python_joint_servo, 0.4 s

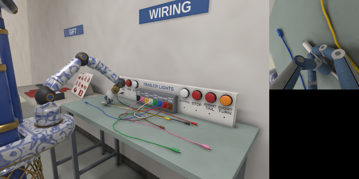R joints -3 47 -30 91 58 83 33, 531 16 14, -8 67 -74, 9 -74 -67, 13, tips 0 26 111, 8 -1 142, -9 -2 143. Torso joints 500. Base. Camera -344 -999 426, 76 61 -22, 62 -78 -1
arm.servo_j([-0.060, 0.822, -0.522, 1.592, 1.005, 1.447, 0.577])
arm.gripper.move(0.013)
arm.move_thumb(0.000, 0.026, 0.111)
arm.move_index(0.008, -0.001, 0.142)
arm.move_middle(-0.009, -0.002, 0.143)
torso.move(0.500)
base.move(0.000, 0.000, 0.000)

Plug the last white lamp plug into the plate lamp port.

arm.servo_j([-0.062, 0.796, -0.530, 1.605, 1.003, 1.450, 0.594])
arm.gripper.move(0.010)
arm.move_index(-0.007, -0.002, 0.134)
arm.move_middle(0.006, -0.002, 0.136)
